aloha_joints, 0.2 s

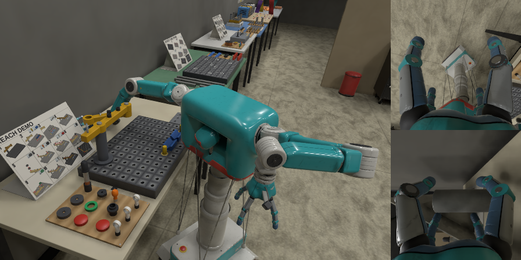R joints 47 84 -122 64 101 74 -111, 441 -710 24, 100 1 0, -1 72 -70, 92, tips 0 -53 123, 53 0 123, 0 53 123, -52 0 123. L joints 103 107 -82 121 -66 96 36, 332 420 241, 1 0 -100, 100 0 1, 126, tips 0 73 123, 73 0 123, 0 -73 123, -73 0 123. Torso joints 380. Base. Camera 911 726 868, -60 -62 -50, -74 66 7
[1.806, 1.867, -1.426, 2.118, -1.148, 1.668, 0.635, 1.00, 0.000, 0.073, 0.123, 0.073, 0.000, 0.123, 0.000, -0.073, 0.123, -0.073, 0.000, 0.123, 0.825, 1.468, -2.122, 1.116, 1.755, 1.293, -1.938, 0.73, 0.000, -0.053, 0.123, 0.053, 0.000, 0.123, 0.000, 0.053, 0.123, -0.052, 0.000, 0.123, 0.380, 0.000, 0.000, 0.000]

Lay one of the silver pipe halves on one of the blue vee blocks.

[1.806, 1.866, -1.427, 2.119, -1.149, 1.668, 0.636, 1.00, 0.000, 0.073, 0.123, 0.073, 0.000, 0.123, 0.000, -0.073, 0.123, -0.073, 0.000, 0.123, 0.820, 1.459, -2.120, 1.110, 1.760, 1.294, -1.939, 0.73, 0.000, -0.053, 0.123, 0.053, 0.000, 0.123, 0.000, 0.053, 0.123, -0.053, 0.000, 0.123, 0.380, 0.000, 0.000, 0.000]
